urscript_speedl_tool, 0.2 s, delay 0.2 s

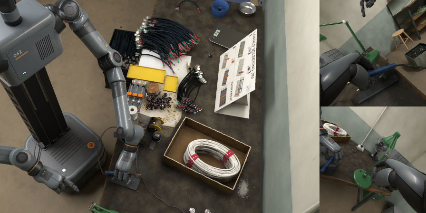R -337 1364 469, 24 96 -13, 84 -27 -47, 0, tips 35 77 94, 30 110 121, 6 40 64, -13 37 60. L -119 1527 587, -9 95 -30, 27 31 91, 5, tips 17 -40 121, 25 -61 124, 6 -60 123, -14 -66 120. Base. Camera 2322, 4 84 54, 100 -4 0

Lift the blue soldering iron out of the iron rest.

speedl(in_tool([0.000, 0.000, 0.000, 0.00, 0.00, 0.00]), a=5) # right
rq_move(255) # right
set_thumb([0.000, 0.000, 0.000]) # right
set_index([0.000, 0.000, 0.000]) # right
set_middle([0.000, 0.000, 0.000]) # right
set_ring([0.000, 0.000, 0.000]) # right
speedl(in_tool([0.000, 0.000, 0.000, 0.00, 0.00, 0.00]), a=5) # left
rq_move(152) # left
set_thumb([0.000, 0.058, 0.006]) # left
set_index([-0.001, -0.012, 0.002]) # left
set_middle([0.000, -0.019, 0.003]) # left
set_ring([0.001, -0.004, 0.003]) # left
set_base([0.000, 0.000, 0.00])
